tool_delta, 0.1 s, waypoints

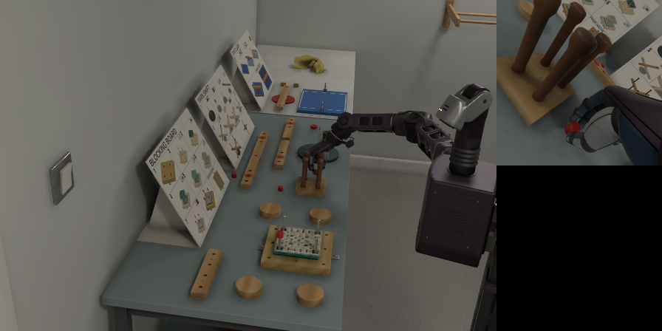R 272 958 1914, 0 100 0, -100 0 -9, 11, tips 12 28 105, 21 51 106, 5 51 105, -8 34 52, -17 33 47. Base. Camera 991, 1 44 90, 100 -3 0

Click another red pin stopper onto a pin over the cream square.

R501500430500500489489t501511497i499494498m500497499r500500498l500500498 B500500500
